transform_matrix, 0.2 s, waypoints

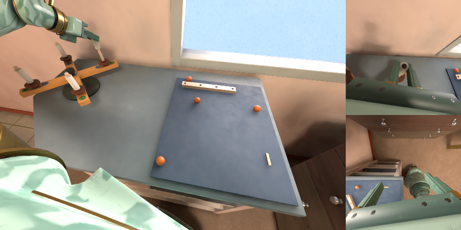R 390 -362 257, 0 0 -100, -84 -54 0, 110. L 511 601 198, 76 11 -64, 14 -99 0, 19. Base. Head 30 52. Camera 171 38 433, 53 31 -79, 50 -87 0
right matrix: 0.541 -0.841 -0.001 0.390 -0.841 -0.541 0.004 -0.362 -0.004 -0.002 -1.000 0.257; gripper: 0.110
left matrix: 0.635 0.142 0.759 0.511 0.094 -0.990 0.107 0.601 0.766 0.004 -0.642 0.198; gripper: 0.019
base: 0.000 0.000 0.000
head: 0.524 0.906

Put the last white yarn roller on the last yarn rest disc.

left matrix: 0.635 0.142 0.759 0.512 0.094 -0.990 0.107 0.601 0.766 0.004 -0.642 0.189; gripper: 0.009
